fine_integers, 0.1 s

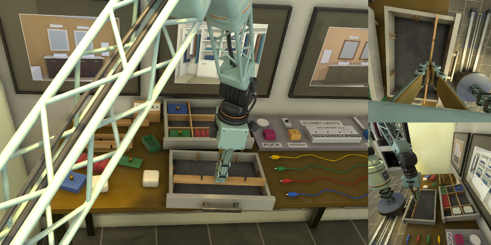R 674 -489 842, 0 1 -100, -100 7 0, 4. Camera -110 -227 1633, 80 -13 -58, -10 -99 7
67414,-48950,84191,-21347,22985,106,352

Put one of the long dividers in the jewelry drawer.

67384,-48868,83791,-21372,23000,71,0
